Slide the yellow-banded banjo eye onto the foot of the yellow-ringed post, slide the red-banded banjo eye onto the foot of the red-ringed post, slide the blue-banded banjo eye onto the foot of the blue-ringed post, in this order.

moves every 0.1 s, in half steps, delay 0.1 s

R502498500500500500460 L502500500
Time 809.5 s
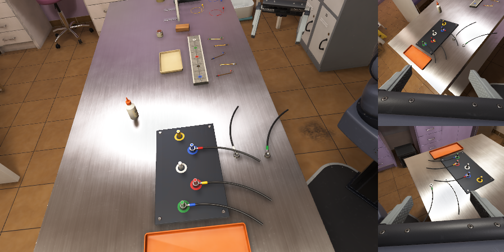C550 R548599401469559425406495535110e611523396 L586589285430560539567537564110e698525278

R493504491500500502460
R481514475497502506460
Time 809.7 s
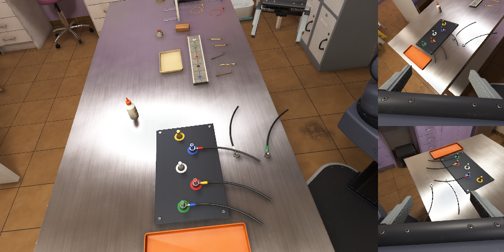C550 R547599400469559425406495535110e611523396 L586589285430560539567537564110e698525278

R465524457495502507500
R449532441495504509500
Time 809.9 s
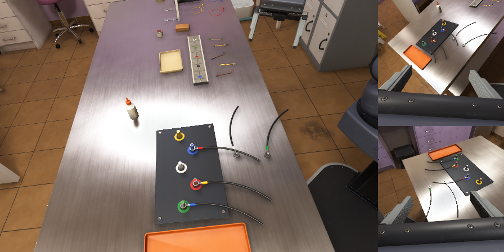C550 R543602396467556424407493535100e610524397 L586589285430560539567537564110e698525278

R442538432495508509460
R441540426495510509460 L502498500
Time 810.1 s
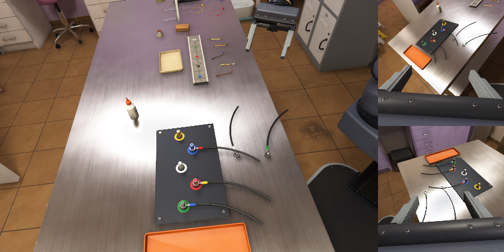C550 R537606389463554424408490538071e608524399 L586589285430560539567536564110e698525278

R437540423495512507462
R437540425495514505500
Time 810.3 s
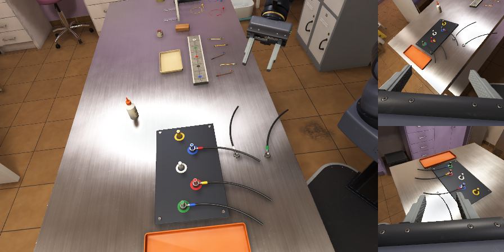C550 R530610380459551424410489541043e604525400 L586589285430560539567536564110e699525278

R437542427498518504500
R434542429500522500500
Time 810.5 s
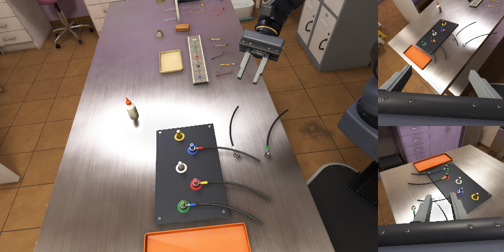C550 R523615373454549426412488547033e599527402 L586589285430560539567536564110e699525278

R432542431502524498500
R430542433504528497500
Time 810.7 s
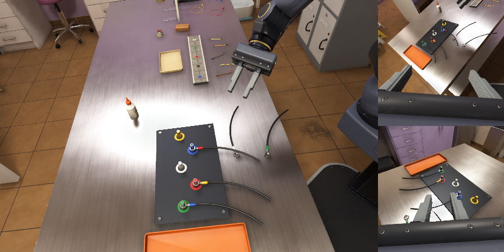C550 R515620365448550431417489554033e594529403 L586589285430560539567536564110e699525278

R430540435507530493500
R431540437507532489500
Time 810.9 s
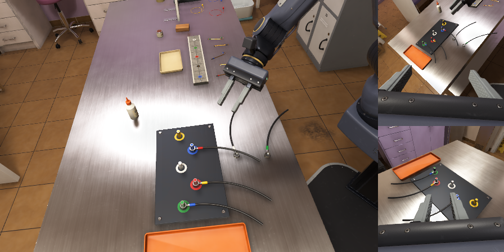C550 R507625358443553438423490562033e588531403 L586589285430560539567536564110e699525278

R435538437508534487500
R441536440508534485500
